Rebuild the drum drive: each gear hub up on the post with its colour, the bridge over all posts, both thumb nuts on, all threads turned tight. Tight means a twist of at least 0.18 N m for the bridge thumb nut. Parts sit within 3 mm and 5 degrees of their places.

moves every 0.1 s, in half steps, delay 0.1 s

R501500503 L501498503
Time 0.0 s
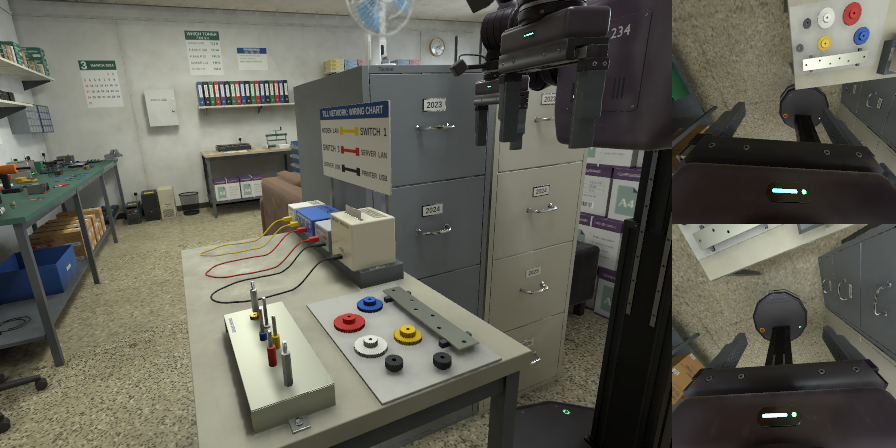C516 R582519446500600500481500598110e598410513 L560510363500600500482500598110e628428333

B500501497
B501504489
R504498501 B502508477
B504511466
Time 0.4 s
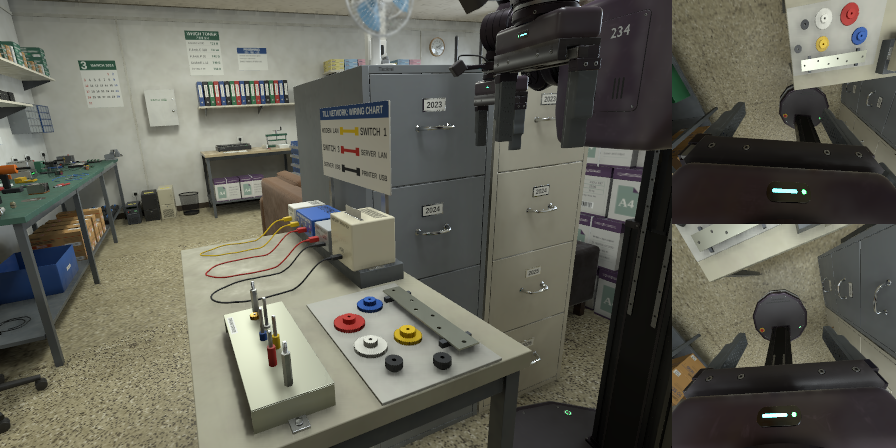C516 R582519447500600500483500599110e599410513 L559510364500600500483500599110e626428333

L503500499 B505515456
B505518448
B506520440
B508522433
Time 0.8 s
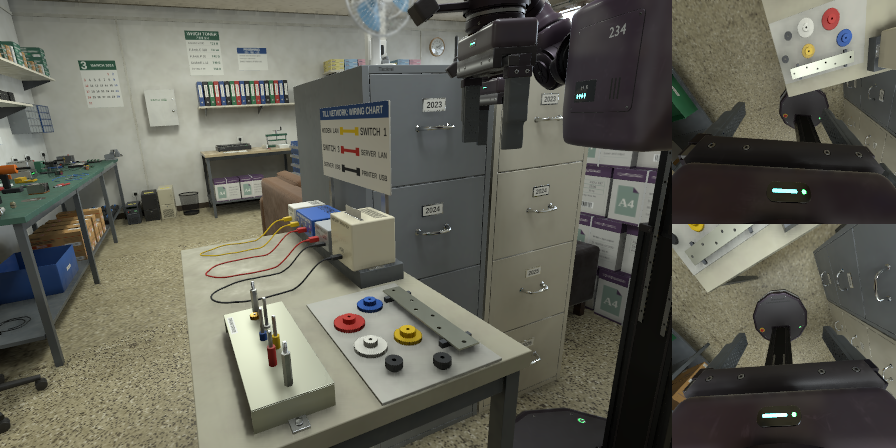C516 R582519450500600500498500600110e608410513 L546510372500600500498500600110e611428331

B508524428
B508525425
B509525424
B509525424
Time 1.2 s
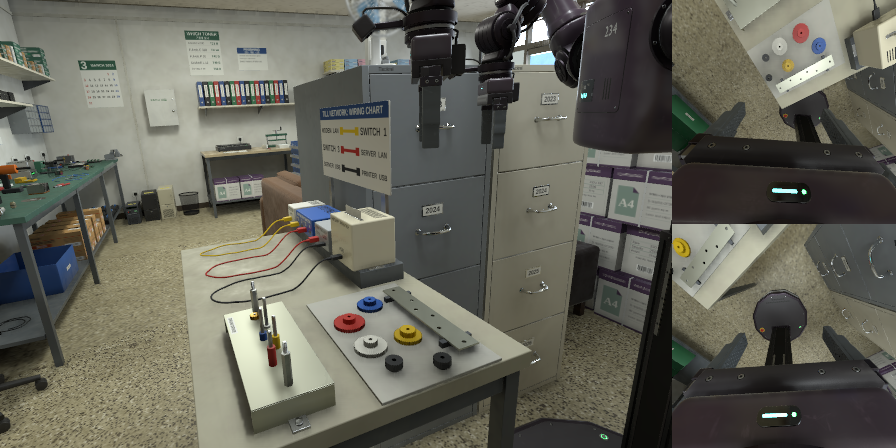C516 R583519456500600500521500598110e622410512 L531510388500600500521500598110e586428334

B508524426
B508524429
B507522435
B506519441
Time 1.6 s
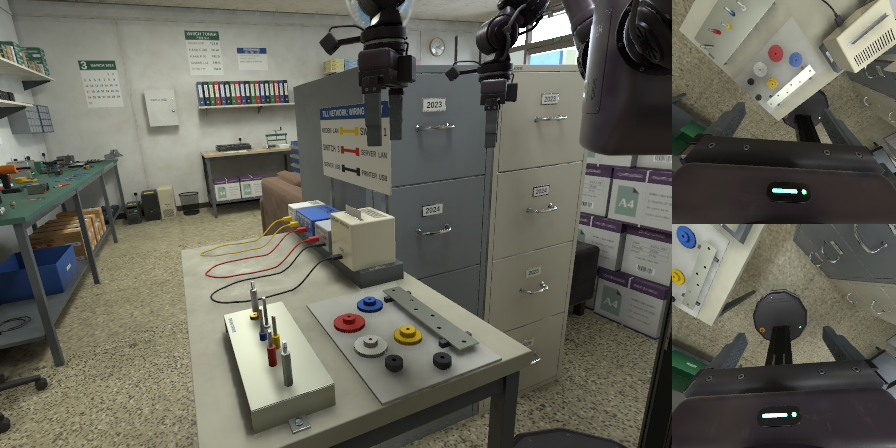C516 R585519462500600500542500591110e636410507 L519510407500600500542500591110e560428342

B505516450
B504514459
B503511469
B502507479
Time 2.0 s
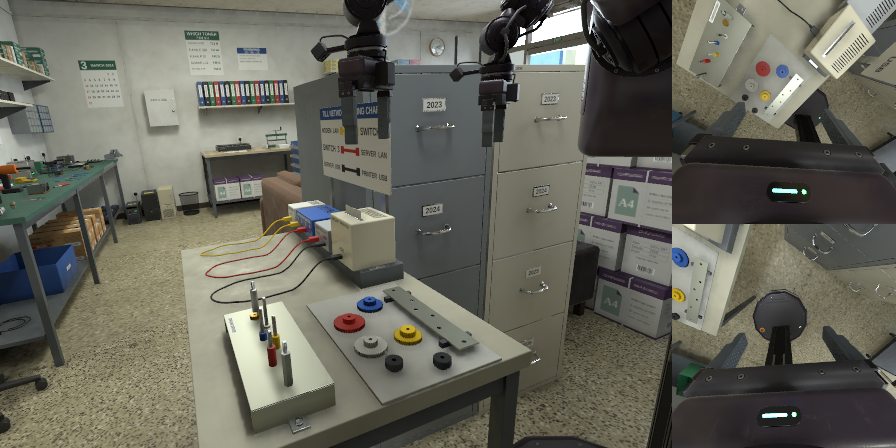C516 R588519465500600500555500584110e645410502 L514510421500600500555500584110e544428351

B501503491
hold
hold
hold
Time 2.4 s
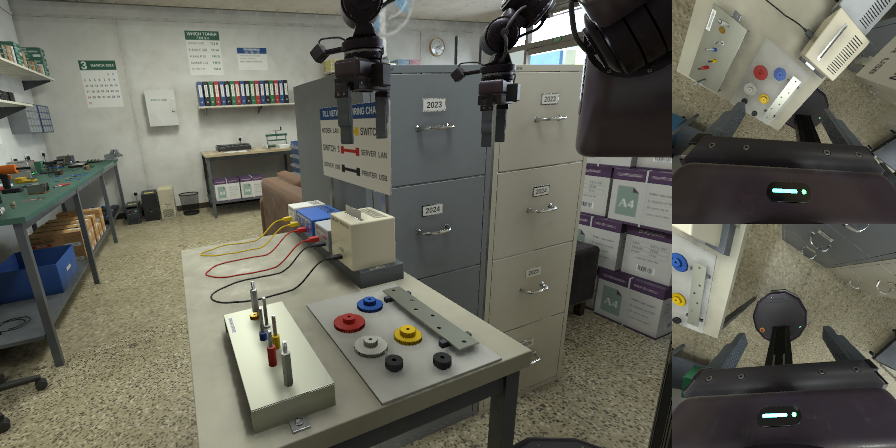C516 R588519466500600500557500582110e647410501 L514510423500600500557500582110e540428354

hold
hold
R502502499 L502502499
R503512501e497514499 L504512500e498512505
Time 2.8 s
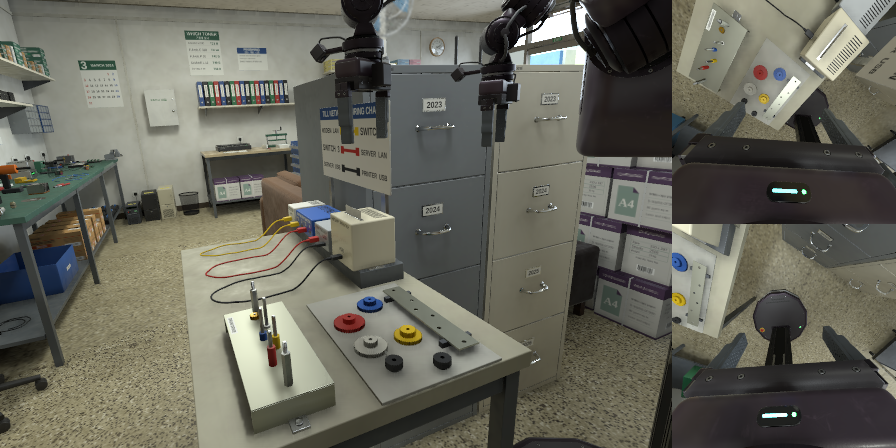C516 R588519466500600500557500582110e647410501 L514510423500600500557500582110e540428353

R504526500e500530500 L504526500e500528504
R504540500e496542502 L504540500e498540505
R503550501e489544500 L503548501e495544504
R503548501e489542500 L502548499e495544504
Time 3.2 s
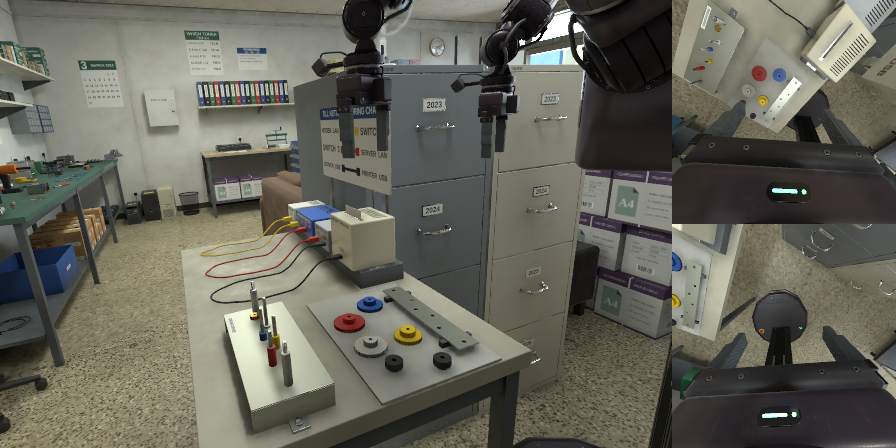C516 R588526466500600500557500582110e647415501 L514518423500600500557500582110e540434353

R502540499e496540500 L502538499e497540503
R502538499e498540501 L504536498e500540504
R504538500e498542501 L504538500e500540504
R504538500e500542500 L504538500e498540505
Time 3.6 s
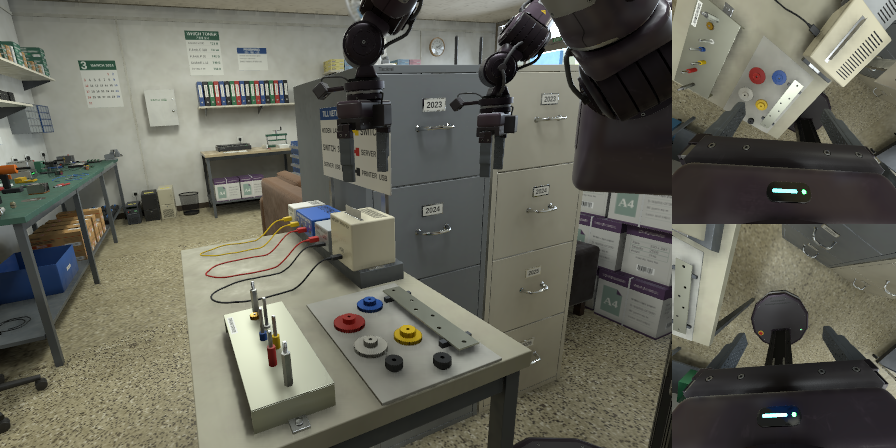C516 R588536466500600500557500582110e646424501 L514528423500600500557500582110e540443353

R502530499e506540498 L503528501e502538504
R502514499e506526499 L502514499e502524504
hold
hold
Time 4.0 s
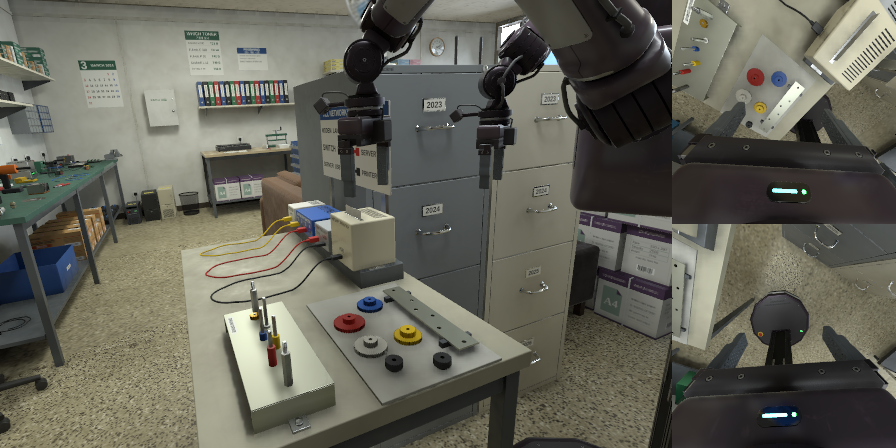C516 R588541466500600500557500582110e647432501 L514533423500600500557500582110e540451353

hold
R503502501 L503500501
L503500501500500500460
L502506488500504500460
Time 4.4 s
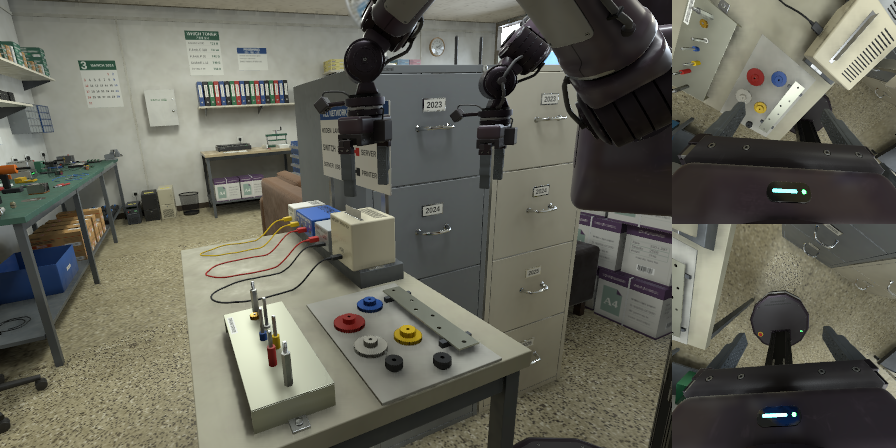C516 R588541466500600500557500582110e647432501 L514533423500600500557500582110e540451353

L501516471500510500460
L499526452500516500500e507510466
L496534436501522502460e516508456
L496542425501524502460e517514449
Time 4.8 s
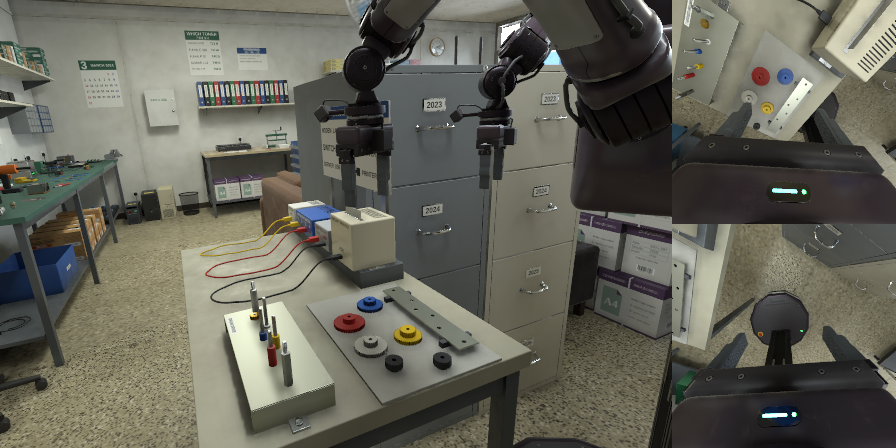C516 R588541466500600500557500582110e647432501 L513537415500600500565500576084e541452348

L495548419500524500463e517516449
L494558420500524500500e513524451
L494564426498522501500e506538454
L496572436498522501500e500544461
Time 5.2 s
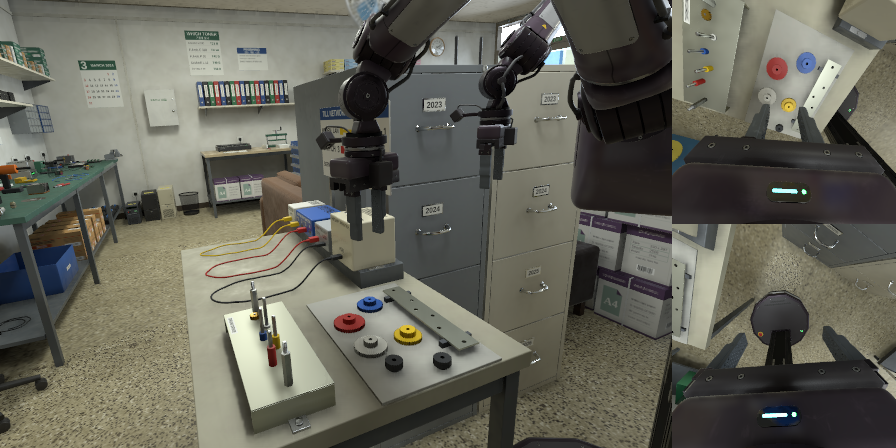C516 R588541465500600500557500582110e647432501 L511550398500600501578499563040e545457336

L498578444498524501500
L500582454498524501500
L501584467500524500500
L501576482501520502500
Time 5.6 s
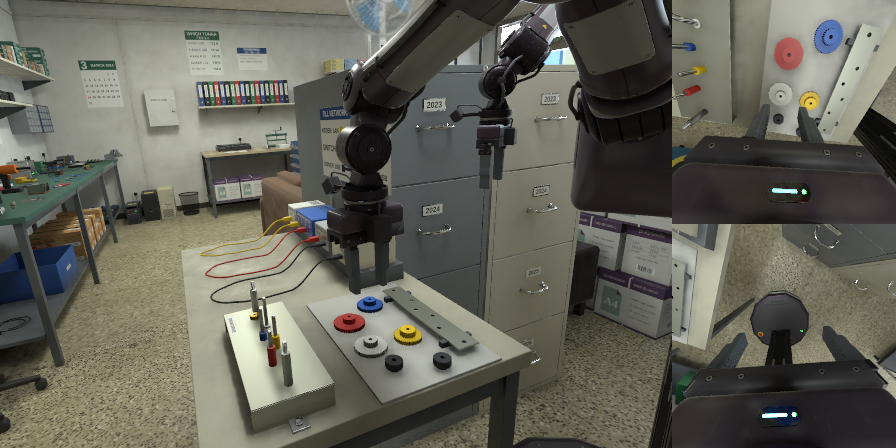C516 R588541465500600500557500582110e647432501 L510568386501600500588499548040e545466328

L502562490499514503500
L503542497
L503524501500502500500
L503510501
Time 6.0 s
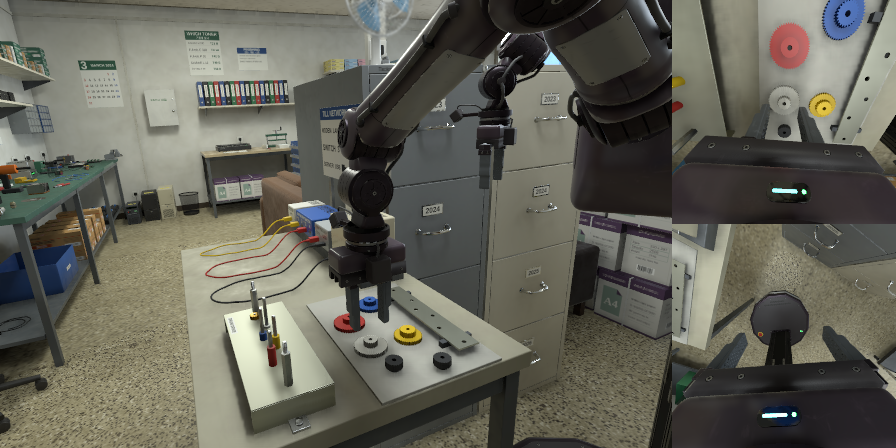C516 R588541466500600500557500582110e647432501 L510580384500600500592500540040e541471329

hold
hold
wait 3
L504496500
hold
